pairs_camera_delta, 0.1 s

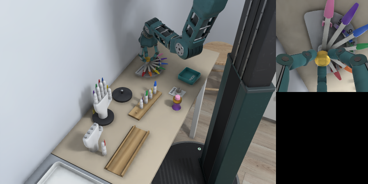R 51 -184 1539, 0 72 69, 27 66 -70, 26, tips 0 -20 153, 19 11 153, -19 11 153. Base. Camera 997, 0 -72 -69

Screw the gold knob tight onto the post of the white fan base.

position x=+0 y=+0 z=+0 grip=-17 thumb thumb_x=+0 thumb_y=+21 thumb_z=-11 index index_x=-27 index_y=-15 index_z=-18 middle middle_x=+27 middle_y=-15 middle_z=-17 | base forward=+0 left=+0 turn_left=+0.0
